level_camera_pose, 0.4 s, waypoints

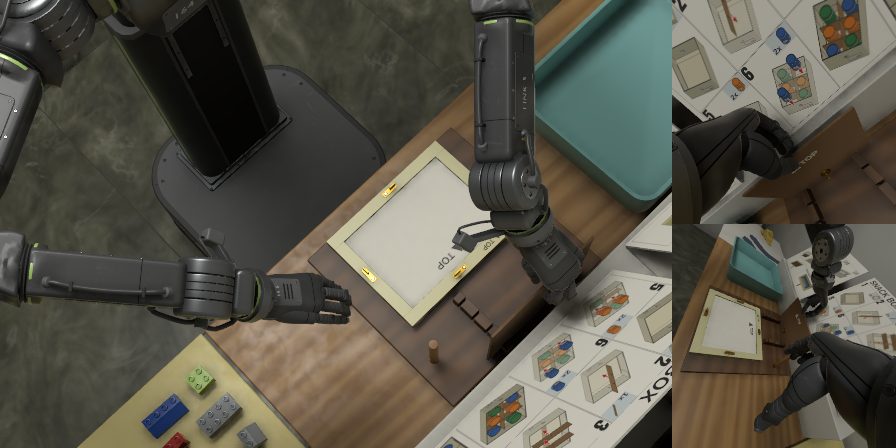R -168 1240 338, 0 100 0, 99 0 15, 81, tips 13 -10 103, 18 89 104, 3 90 105, -11 90 102, -24 88 86. L 148 1287 367, 0 100 0, -68 0 73, 13, tips 13 -27 105, 20 -52 105, 5 -52 105, -8 -33 55, -18 -33 50. Base. Camera 1457, -10 94 34, 99 10 0
R458810334500600500599500515081t500500500i500500500m500500500r500500500l500500500 L537822342500600500432500573013t500500500i500500500m500500500r500500500l500500500 B500500500

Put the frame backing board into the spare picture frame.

L537825341500600500432500573013t500501499l501500499
